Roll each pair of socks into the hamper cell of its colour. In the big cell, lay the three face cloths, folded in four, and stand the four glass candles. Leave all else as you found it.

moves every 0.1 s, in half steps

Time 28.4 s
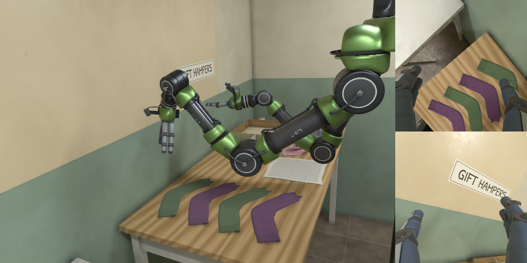C517 R515576634433486572570455556126t500425646i512574647m488574647e624633576 L457594521480597486474509596126t500575645i512426647m488426647e530601492

R500580477454494478500 L522524519504510493500
R503580472456494475500 L522522519505508495500
R506580469456496475500 L522522519505508495500
R506574471454498476500 L524522518503508495500
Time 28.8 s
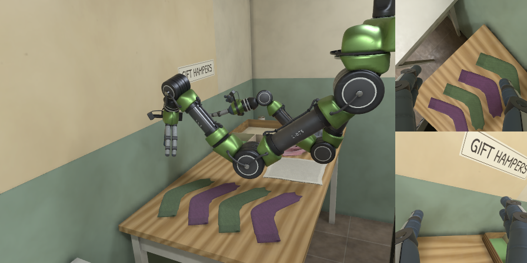C517 R515590630430513570562462569126t500425646i512574647m488574647e624633576 L461598524483598488479508597126t500575645i512426647m488426647e532603492

R503568474454502478500 L524524518502508493500
R498558480453504480500 L524524520502508493500
R493554481453508480500 L524524520503508495500
R493548481453510480500 L524522518503510495500
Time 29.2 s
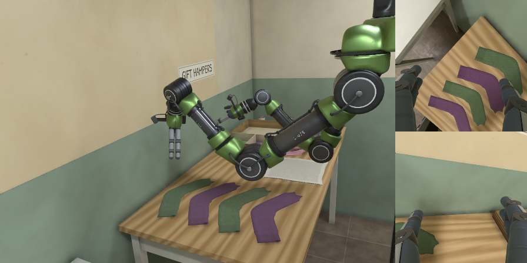C517 R514601626434538565560474576126t500425646i512574647m488574647e621632577 L464602527486599490483507598126t500575645i512426647m488426647e534605492

R494544479453510482500 L524522518503510495500
R497542476453512480500 L523522516505508495500
R499540473455512479500 L526522518504508493500
R503538472455514479500 L526522518504508493500
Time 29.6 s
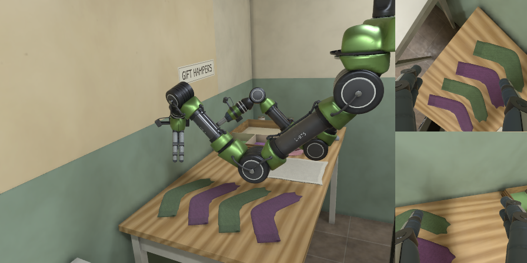C517 R514609622444561556563488577126t500425646i512574647m488574647e616629579 L468606530488599493488506599126t500575645i512426647m488426647e536607492

R504534470457514479500 L528522517502508493500
R508532469456516477500 L528520517503508495500
R509526466458516476500 L527520515503508495500
R511524466458516475500 L527520515505508495500
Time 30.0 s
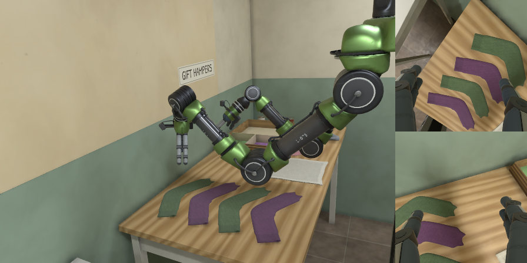C517 R514615617456579543568498573126t500425646i512574647m488574647e611627580 L472610533491599495493505600126t500575645i512426647m488426647e538610493

R513520463459516474500 L527522515504508493500
R516518462459518472500 L527522515504508493500
R518512462461520472500 L527522515502508493500
R520508461463520471500 L529520515502508493500
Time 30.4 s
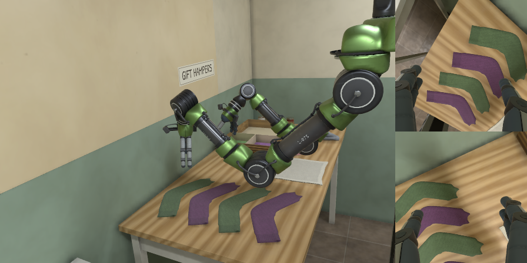C517 R517618611472592527575503566126t500425646i512574647m488574647e606624582 L476613536495600497498503600126t500575645i512426647m488426647e540612493

R520504461463520471500 L529520515503508495500
R522500461465520470500 L529520515505510495500
R522496461467520470500 L529520515505508495500
R521494465472518473500 L524516512503508495500
